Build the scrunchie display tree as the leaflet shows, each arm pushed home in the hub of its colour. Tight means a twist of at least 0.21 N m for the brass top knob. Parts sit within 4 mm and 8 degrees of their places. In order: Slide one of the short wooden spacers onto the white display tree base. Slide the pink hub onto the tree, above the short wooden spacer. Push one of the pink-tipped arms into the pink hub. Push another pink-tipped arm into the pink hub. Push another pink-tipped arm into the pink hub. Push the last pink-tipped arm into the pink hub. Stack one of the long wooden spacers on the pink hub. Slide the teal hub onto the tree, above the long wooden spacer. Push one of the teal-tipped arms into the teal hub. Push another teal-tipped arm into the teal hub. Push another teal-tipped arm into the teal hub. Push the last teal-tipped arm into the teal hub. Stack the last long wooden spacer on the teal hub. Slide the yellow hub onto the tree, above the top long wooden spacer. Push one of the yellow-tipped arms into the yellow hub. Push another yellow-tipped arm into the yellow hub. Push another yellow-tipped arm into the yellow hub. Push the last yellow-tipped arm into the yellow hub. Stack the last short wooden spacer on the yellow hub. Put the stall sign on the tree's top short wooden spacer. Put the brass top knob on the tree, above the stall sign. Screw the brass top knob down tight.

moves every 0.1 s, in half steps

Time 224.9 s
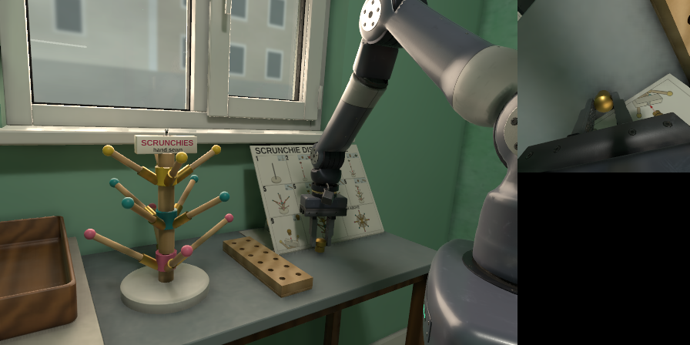C510 R542584463500600500402500479031e559456419

R486434489500472500500
R473418479500454500500
R461408471500438500500
R454410466500430500500
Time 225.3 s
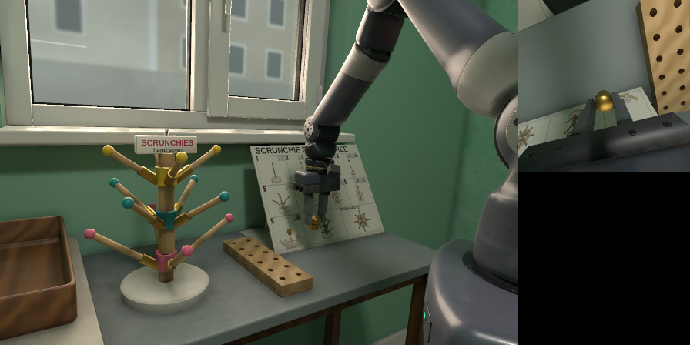C510 R535566459500600501417500444031e558445410

R452416465500426500500
R454426466498426501500
R455430467498426501500
R458436468500426500500
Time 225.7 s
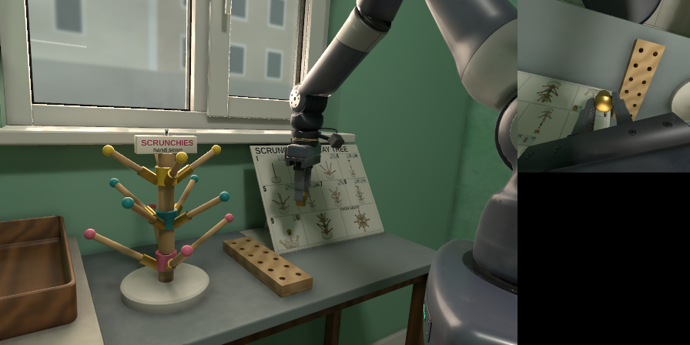C510 R525550451500600500460500408031e556435399

R458440468500426500500
R458442468500426500500
R458444470500426500500
R458446470500426500500
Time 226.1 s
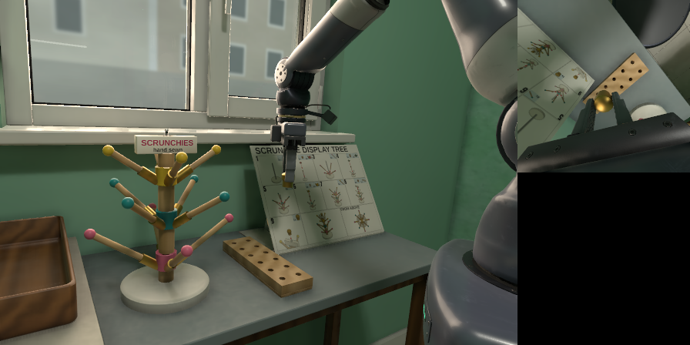C510 R516538444500600501515501401031e555429390

R456448469498426501500
R456450469498426501500
R456450469500426500500
R455450467500426500500
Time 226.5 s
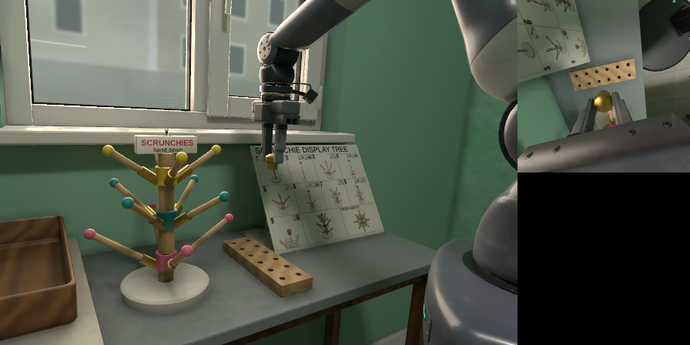C510 R506527437500600500566500424031e554426383

R454452466500426500500
R453452464500424500500
R451452463499424503500
R449454464498424501500
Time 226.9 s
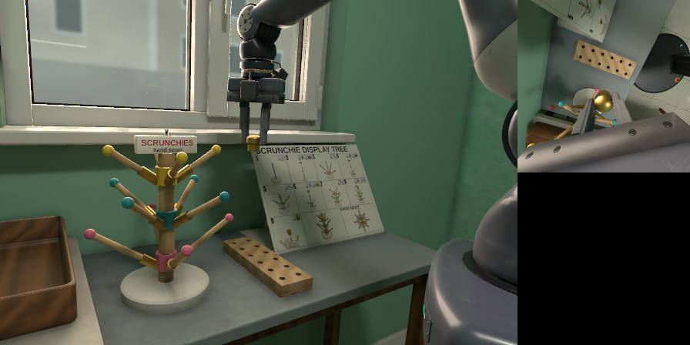C510 R495517430499600500596501471031e552424377

R446456463500426500500
R442456458500426500500
R439458455500426500500
R432462451498424501500
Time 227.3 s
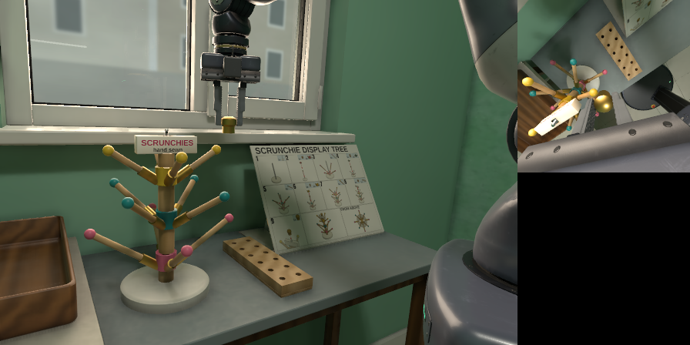C510 R482508420500600500596500527031e548425373

R424466446498426501500
R420476443501432502500
R423490444501440502500
R438500453498454501500
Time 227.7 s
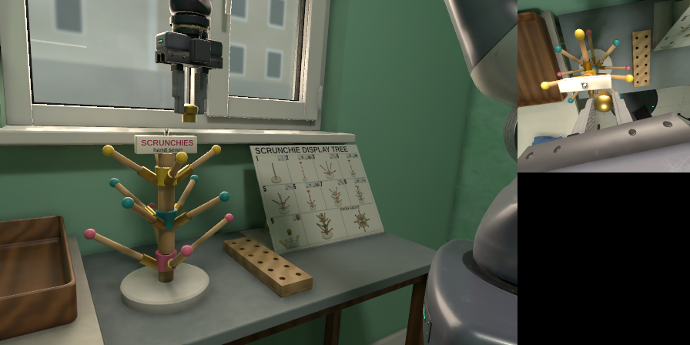C510 R465504408500600500572500569031e540428370

R458508468498470501500
R477508484500484500500
R492502492
hold
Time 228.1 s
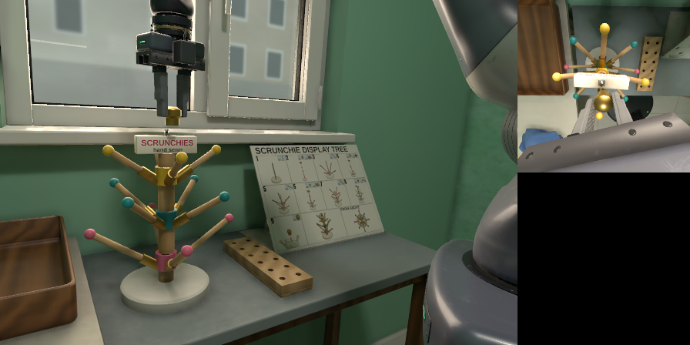C510 R460506405500600500565500576031e535431370

hold
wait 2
R505498502
hold
hold
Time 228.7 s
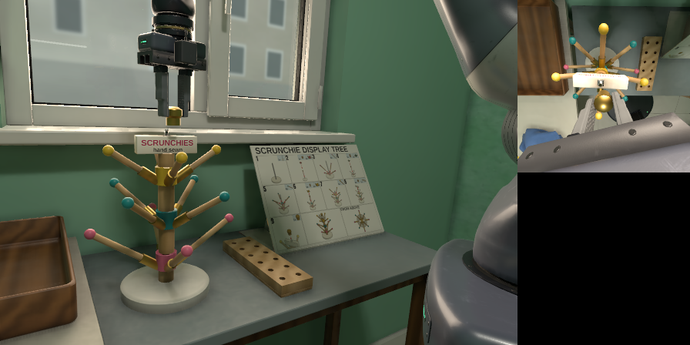C510 R461506405500600500565500576031e536431370

hold
R491500510
R480500520
R483508516
R491514509
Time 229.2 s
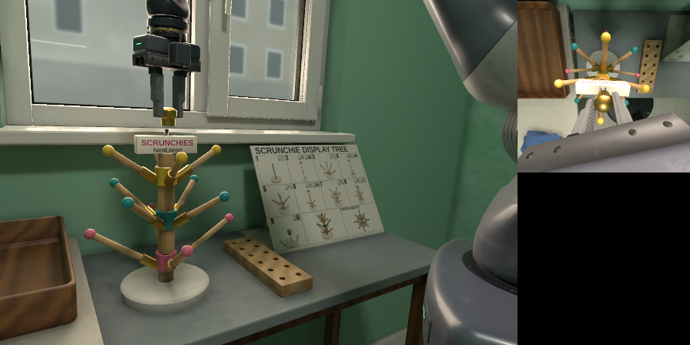C510 R457507408500600500565500576031e532434372

R499516503
R503514501
R503508501
hold
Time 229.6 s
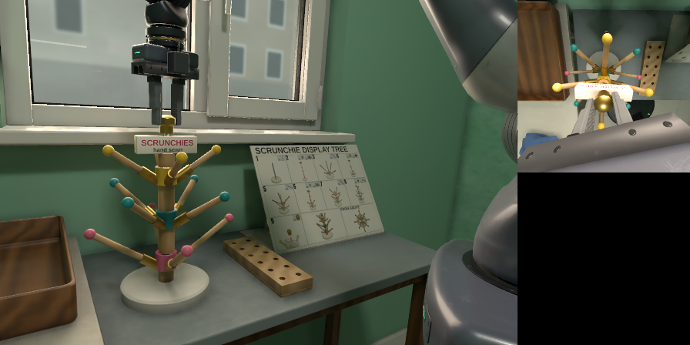C510 R457510408500600500565500576031e532435372

hold
R503500501500546500500
R503500501500592500500
R503500501500612500500
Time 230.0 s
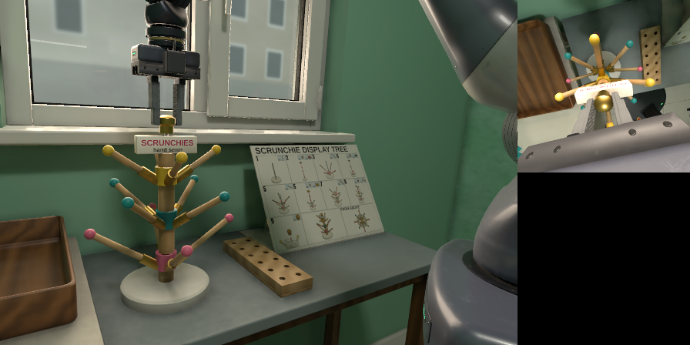C510 R457510408500600500580500559031e532435372

R503500501500612500500
R503500501500612500500
R503500501500610500500
R503500501500610500500
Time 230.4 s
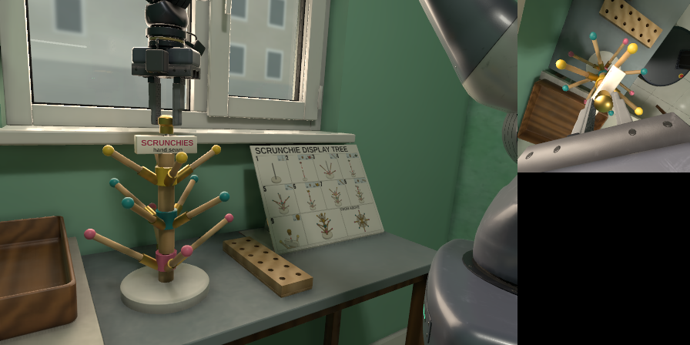C510 R457510408499600500598500481031e532435372

R503500501500612500500
R503500501500612500500
R503500501500612500500
R503500501500612500500
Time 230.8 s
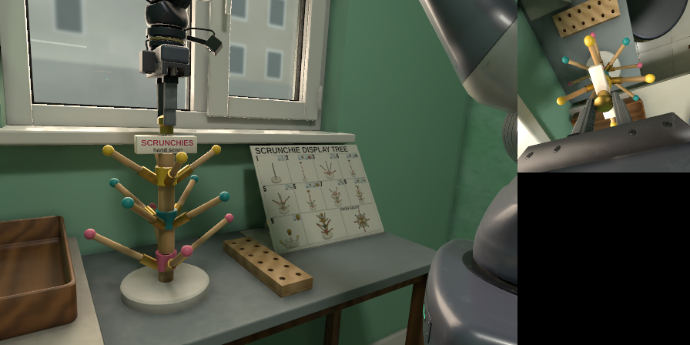C510 R457510408499600500551500414031e532435372

R503500501500610500500
R503500501500612500500
R503500501500612500500
R504500500500612500500
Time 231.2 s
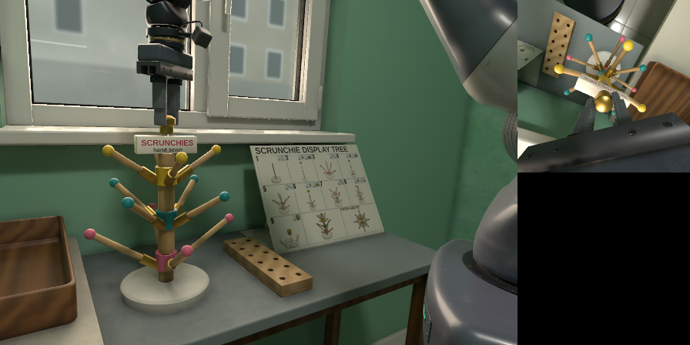C510 R457510408499600500461499408031e532434372

R504500500500612500500
R504500500500612500500
R504500500500610500500
R504500500500612500500
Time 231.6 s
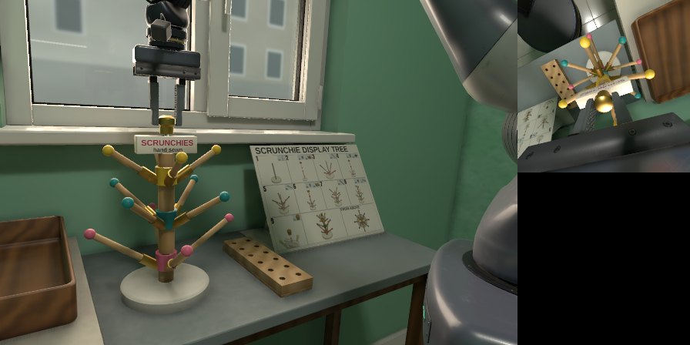C510 R457510408499600500406499466031e532434372

R504500500500612500500
R504500500500610500500
R504500500500614500500
R504500500500612500500
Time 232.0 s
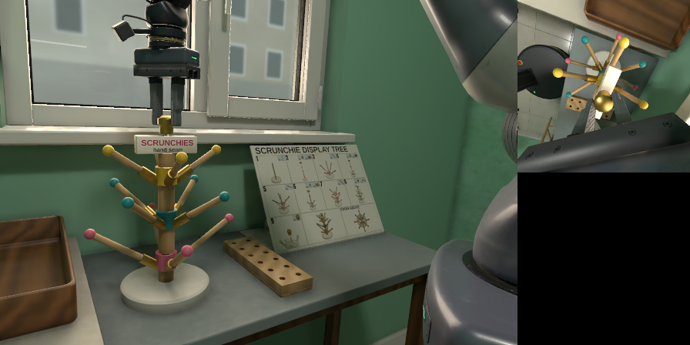C510 R457510408499600500412499547031e532434372

R504500500500610500500
R504500500500612500500
R503500501500612500500
R503500501500610500500
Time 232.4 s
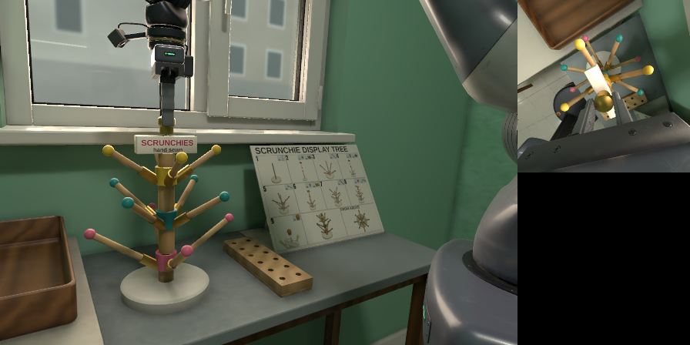C510 R457510408499600500465500594031e532435372

R504500500500606500500
R504500500500568500500
hold
R503500501500504500500
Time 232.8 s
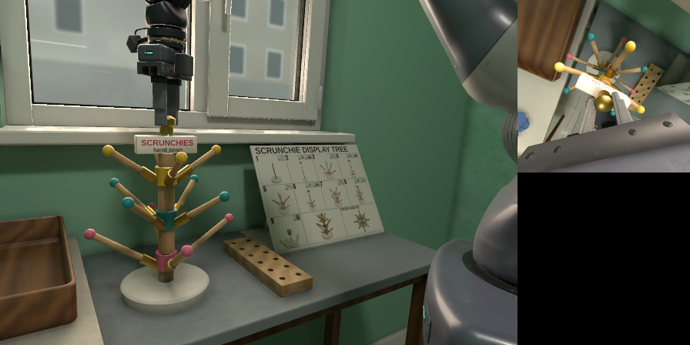C510 R457510408500600500525500597031e532435372

hold
hold
R504500500500498500510
R504500500500498500509
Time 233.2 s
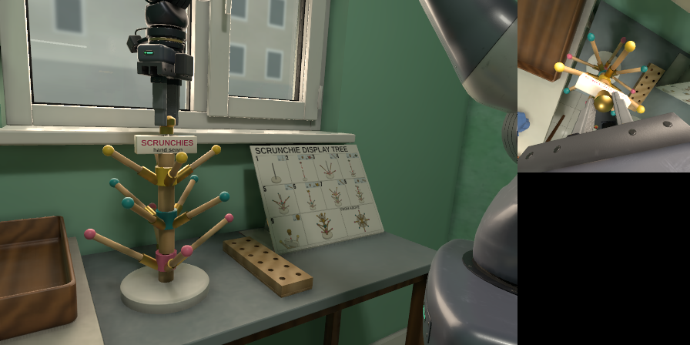C510 R457510408500600500525500597036e532435372

R503500501500500500500
hold
R502498499500492500500
R504498498500452500500
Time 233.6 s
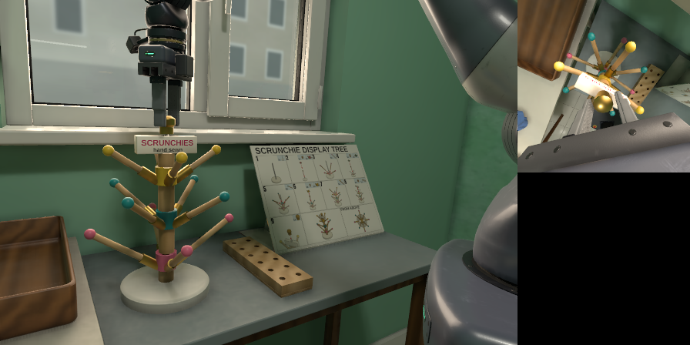C510 R457510408500600500519500598040e532435372

R502498499500412500500
R502498499500392500500
R502498499500388500500
R503498501500388500500
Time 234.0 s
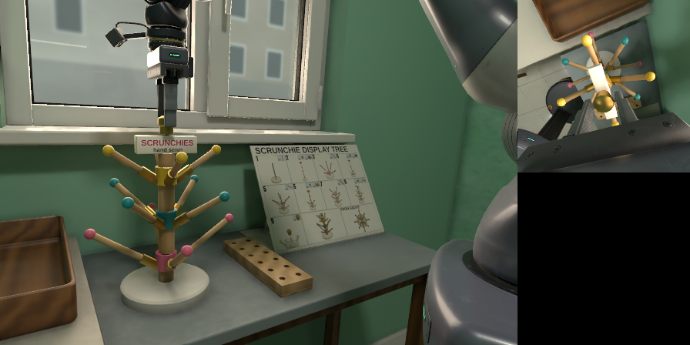C510 R457510408500600500443499582040e532435372

R503498501500386500500
R503498501500386500500
R502498499500390500500
R502500499500388500500
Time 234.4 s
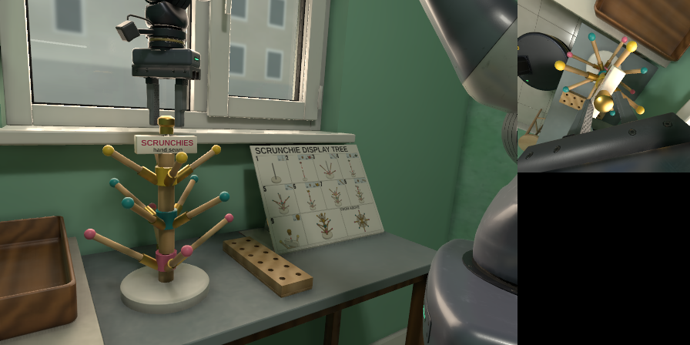C510 R457510408499600501403499522040e532434372

R502500499498388501500
R504498500500386500500
R504498500500388500500
R502498499500388500500
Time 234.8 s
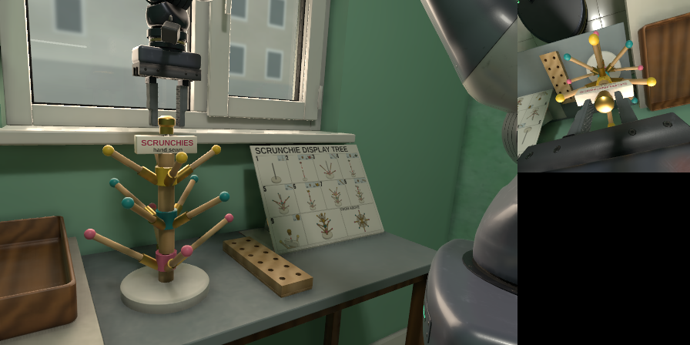C510 R457510408499600500424499435040e532434372

R502498499500388500500
R502498499500386500500
R502498499500388500500
R503498501500386500500
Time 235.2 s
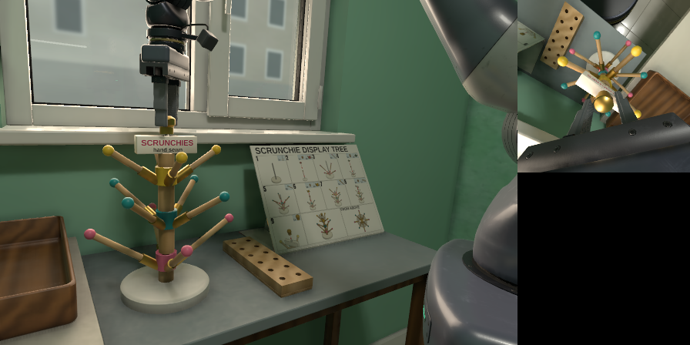C510 R457510408499600500489500401040e532434372

R503498501500388500500
R502498499500388500500
R502500499500388500500
R502500499500388500500
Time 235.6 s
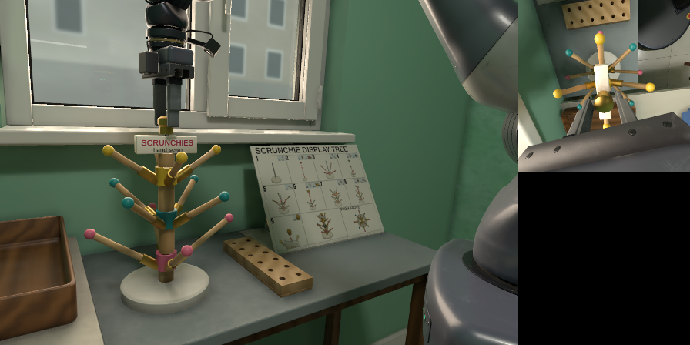C510 R457510408499600499574500433040e532435372

R503498501500390500500
R504498498501388502500
R504498498501386502500
R502498499500386500500
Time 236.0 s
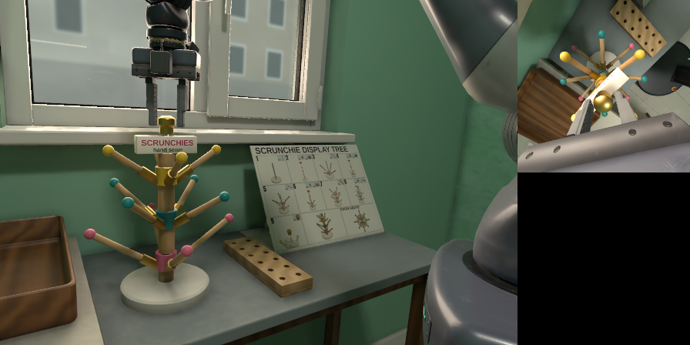C510 R457510408499600500599501510040e532434372

R503498501500388500500
R503498501500388500500
R503498501500394500500
R502498499500434500500
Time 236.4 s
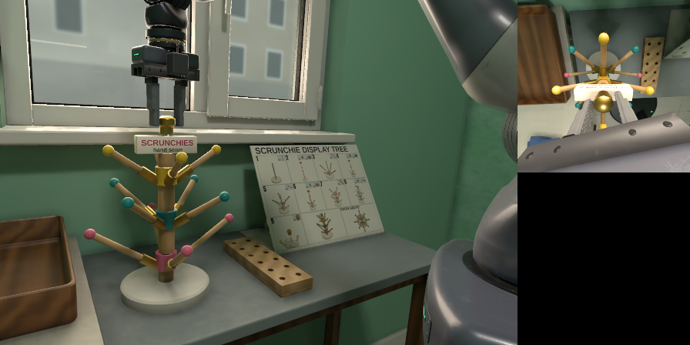C510 R457510408500600500564500577040e531435372

R502498499500476500500
hold
hold
R504498500501500502460
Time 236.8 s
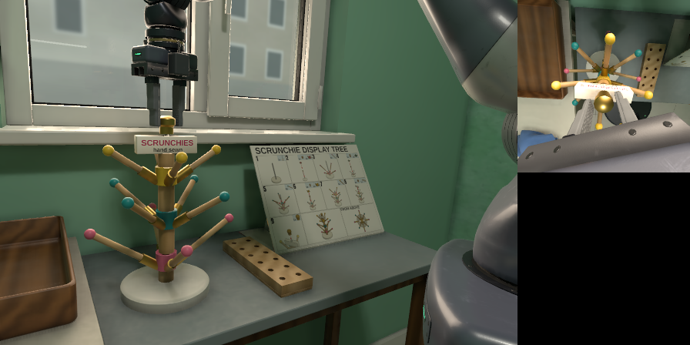C510 R457510408500600500561500580040e531435372

hold
hold
R503498501
R503498501500508500500
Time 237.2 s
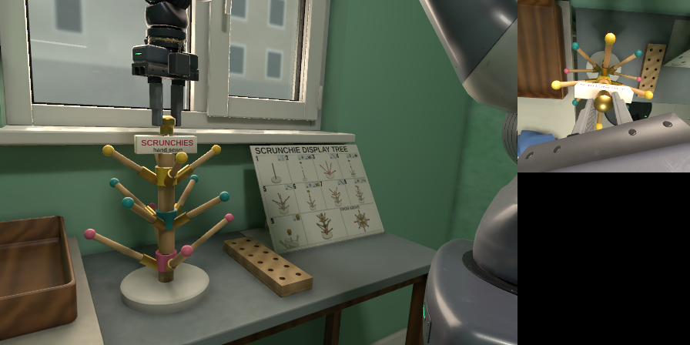C510 R457510408499600500561500579031e532434372

R503498501500548500500
R503498501500590500500
R503498501500608500500
R503498501500612500500
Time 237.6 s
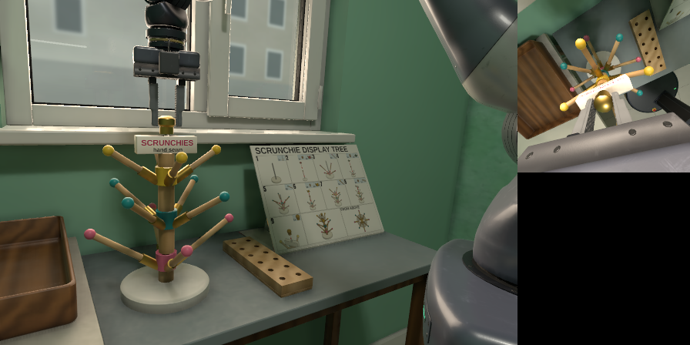C510 R457510408500600500593500537031e532435372

R503498501500614500500
R503498501500612500500
R503498501500612500500
R503498501500612500500
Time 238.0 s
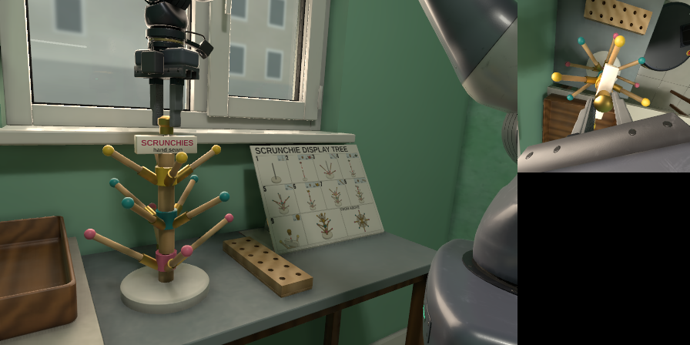C510 R457510408499600500584500446031e532435372

R503498501500612500500
R504498500500612500500
R504498500500614500500
R504498500500614500500
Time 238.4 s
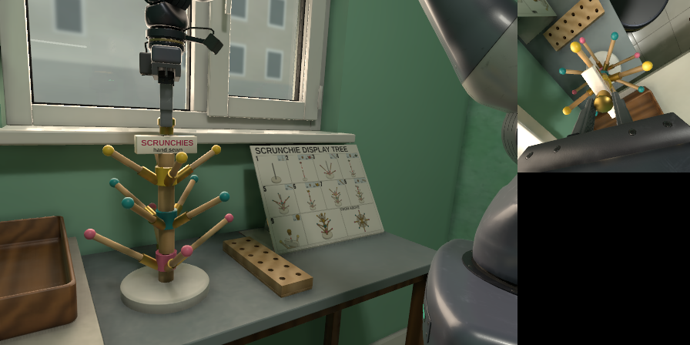C510 R457510408499600500526500403031e532435372

R504498500500614500500
R504498500500612500500
R504498500500614500500
R504498500500612500500
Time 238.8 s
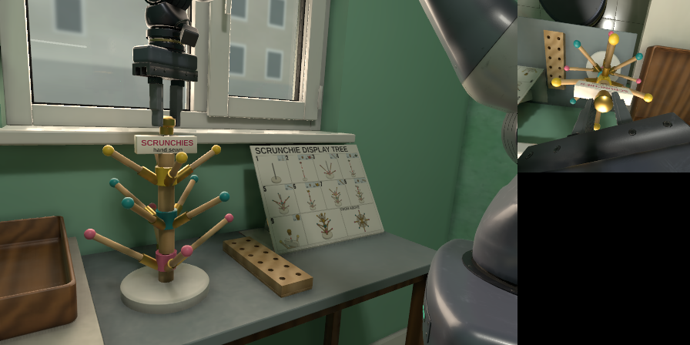C510 R457510408499600500437499423031e532434372

R504498500500612500500
R504498500500612500500
R504498500500614500500
R504498500500612500500
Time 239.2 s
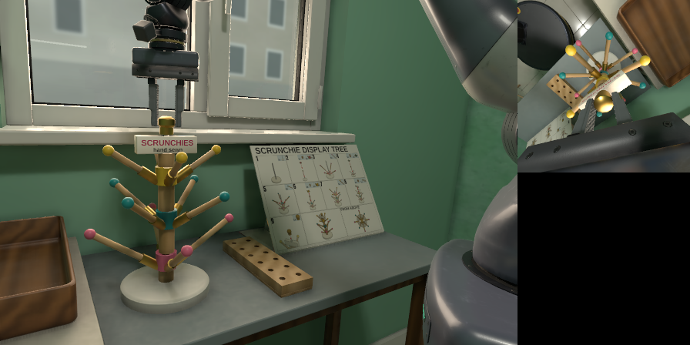C510 R457510408499600500400499496031e532434372

R504498498500612500500
R504498498500614500500
R504498498500614500500
R504498498500612500500
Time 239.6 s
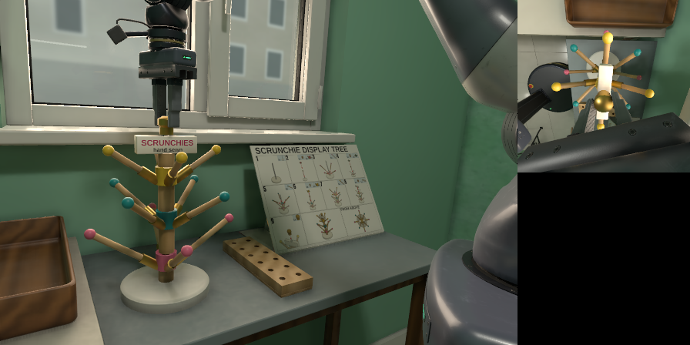C510 R457510408499600500430499571031e532434372

R504498498500612500500
R502498499500614500500
R502498499500614500500
R502498499500604500500
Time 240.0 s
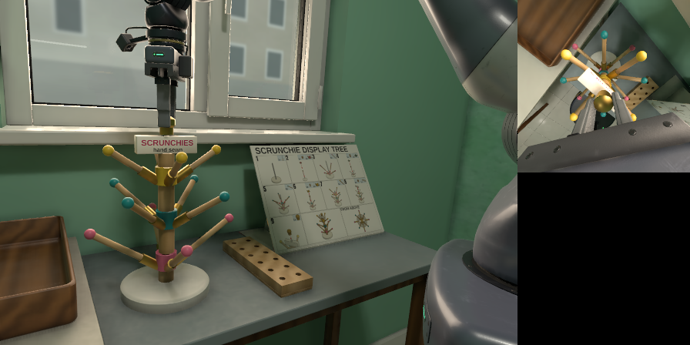C510 R457510408500600500506500600031e532435372

R502498499500564500500
R503498501500526500500
hold
hold
